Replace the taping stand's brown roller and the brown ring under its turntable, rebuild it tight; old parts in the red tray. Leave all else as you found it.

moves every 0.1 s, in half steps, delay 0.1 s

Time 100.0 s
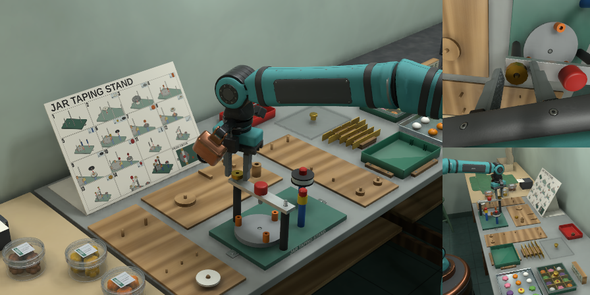C528 R509716613500600500589500455037

R502498499502654501500
R502498499502654501500
R501498498502654501500
R501498498502654501500
R500498500500654500500
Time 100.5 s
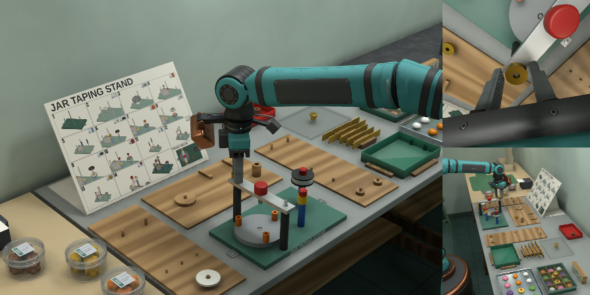C528 R509716613500600500495500400037

R502496501500654500500
R502496501500654500500
R502496499502654501500
R502498499502654501500
R502498499500654500500
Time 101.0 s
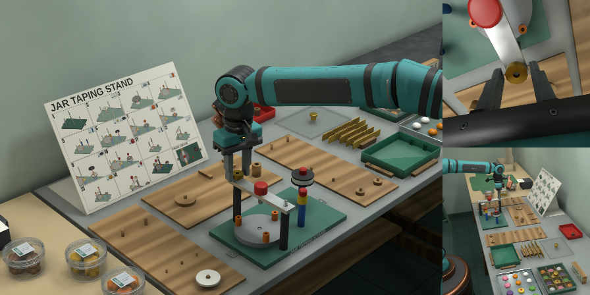C528 R509716613500600500411500454037

R502498499500654500500
R500498500500654500500
R500498500500654500500
R500498500500654500500
R502498499500654500500
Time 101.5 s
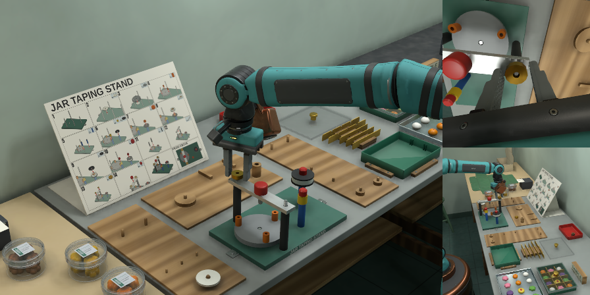C528 R509716613500600500411500545037

R502498499500654500500
R502498499500646500500
R502498499500608500500
hold
hold
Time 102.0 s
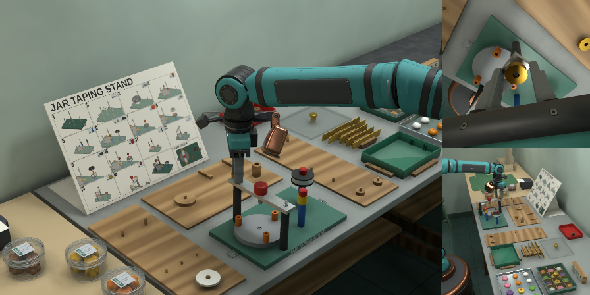C528 R509716613500600500499500600037

R502498501498508499463
hold
hold
hold
R500498500500492500500
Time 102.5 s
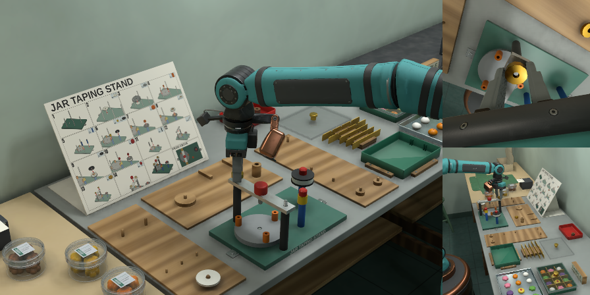C528 R509716613501600500511500599029

R500498500500452500500
R500498500500408500500
R500498500499372502500
R500498500500354500500
R500498500500346500500
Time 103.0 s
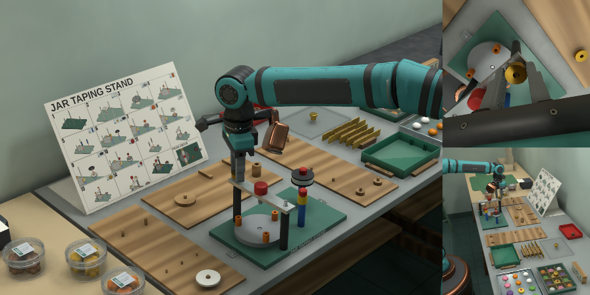C528 R509716613501600500474500597029

R502498501500344500500
R502498499500344500500
R502498499500344500500
R502498499500346500500
R502498499500346500500
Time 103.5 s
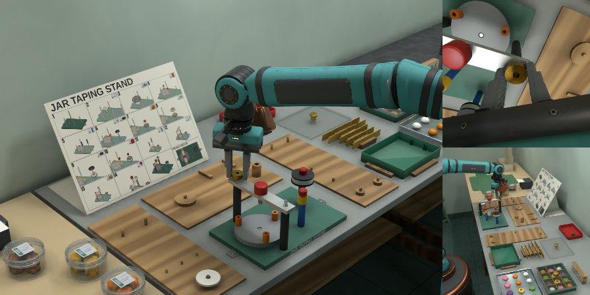C528 R509716613500600500401500516029

R502498499500346500500
R502498499500346500500
R502498499500346500500
R502498499500346500500
R502498499500346500500
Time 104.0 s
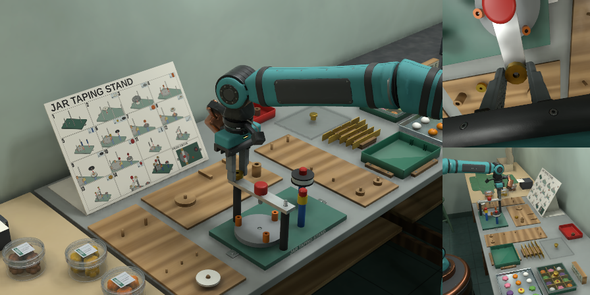C528 R509716613500600500436500423029

R502498499500346500500
R502498499500346500500
R502498499500346500500
R502498499500346500500
R502498501500346500500
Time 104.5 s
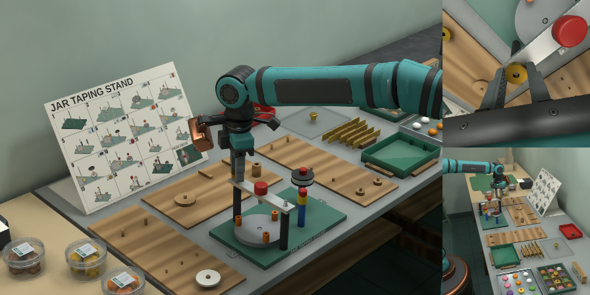C528 R509716613500600500535500406029

R502498501500346500500
R502498501500344500500
R502498501500344500500
R502498501500346500500
R502498501500346500500
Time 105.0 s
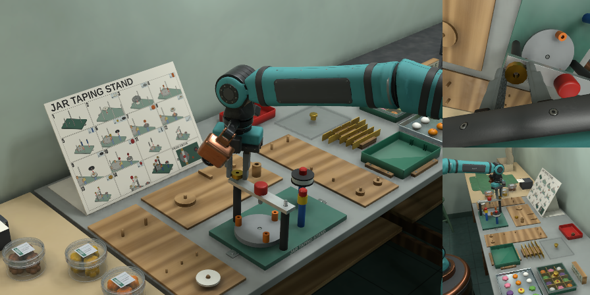C528 R509715613500600499599500484029

R502498501502354501500
R502498501500392500500
R502498501500438500500
R502498501500474500500
hold
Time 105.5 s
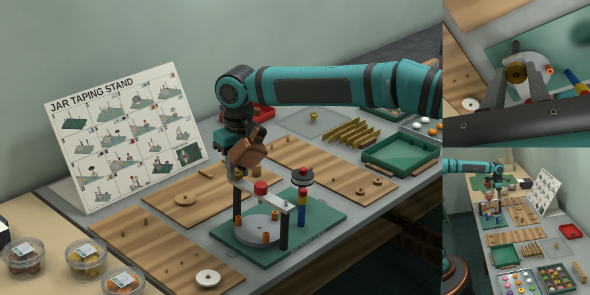C528 R509715613500600499582500557029

hold
hold
R502498501500500500510
R502498501500500500508
hold
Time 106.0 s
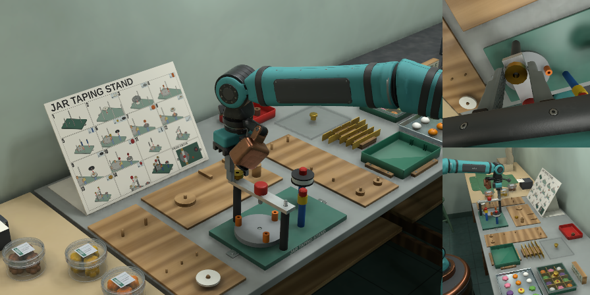C528 R509715613500600499581500559037

hold
R501496498502508501500
R501496498502548501500
R501498498500592500500
R502498499499628502500
R502498501499646502500
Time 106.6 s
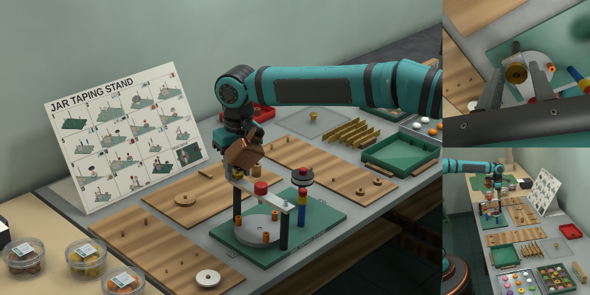C528 R509715613500600500591500542037

R502498501500652500500
R502498501500654500500
R502498499500654500500
R502498499502654501500
R502496499502654501500
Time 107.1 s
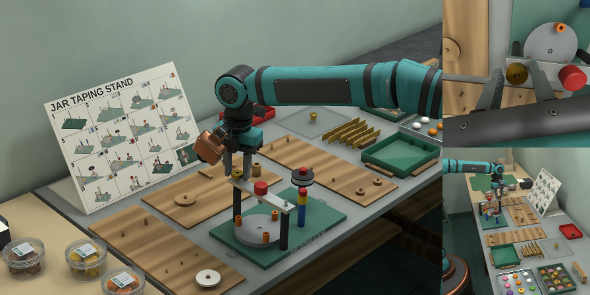C528 R509715613500600500589500455037

R501498498500654500500
R501498498499654502500
R502498499500654500500
R502498501502654501500
R502498501502654501500
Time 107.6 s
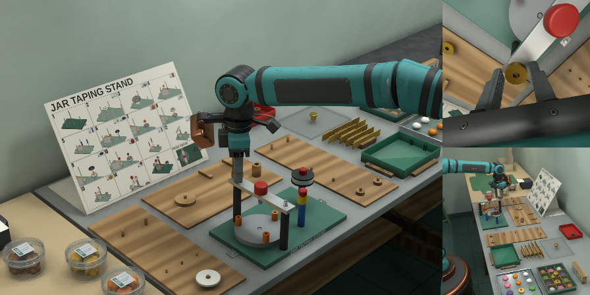C528 R509715613500600500495500400037

R502498501502654501500
R502498499500654500500
R502496499500654500500
R501498498500654500500
R501498498500654500500
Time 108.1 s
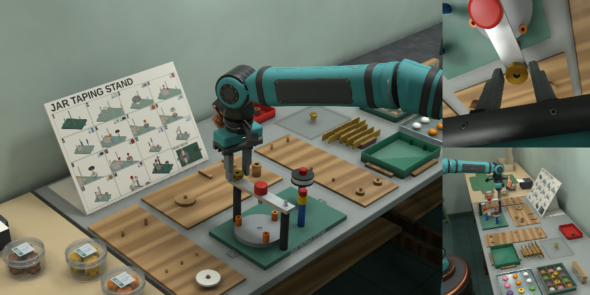C528 R509715613500600500416500445037

R501498498500654500500
R502498501500654500500
R502498501500646500500
R502498501500608500500
hold
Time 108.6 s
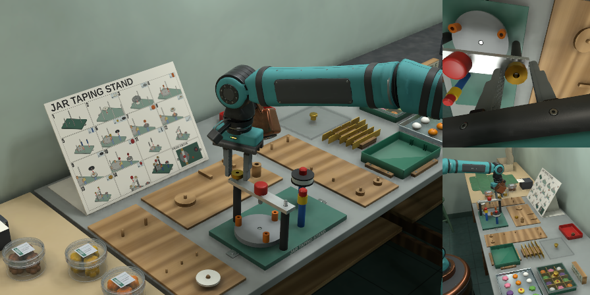C528 R509715613500600500411500545037

hold
R502496499500508500463
hold
hold
hold
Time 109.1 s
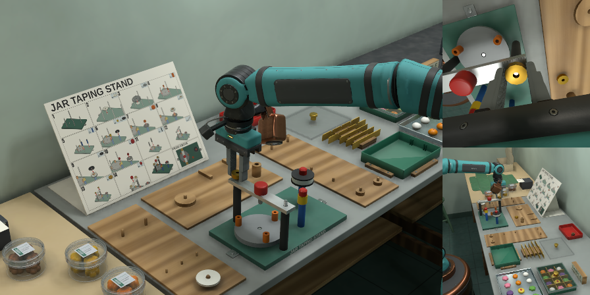C528 R509716613500600500433500574028

R501496498500492500500
R501496498500454500500
R501496498500408500500
R502496499500372500500
R502496499500354500500
R502496499500350500500
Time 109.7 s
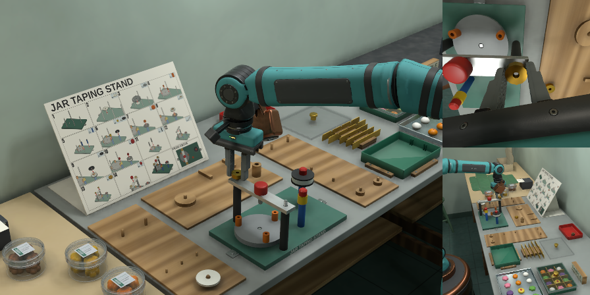C528 R509715613500600500415500553028

R502494499500348500500
R502494499500346500500
R502494499500346500500
R502494499500346500500
R502494499500346500500
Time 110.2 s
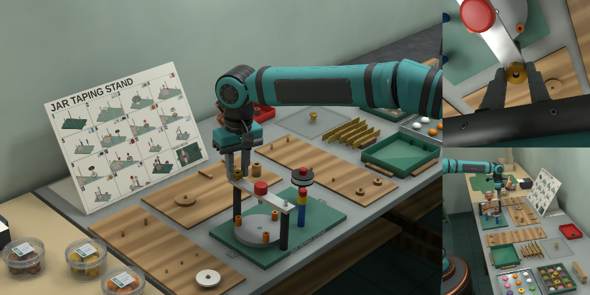C528 R509715613500600500416500446028

R502494499500346500500
R502494499500346500500
R502494499500346500500
R502492499500346500500
R502492499500346500500
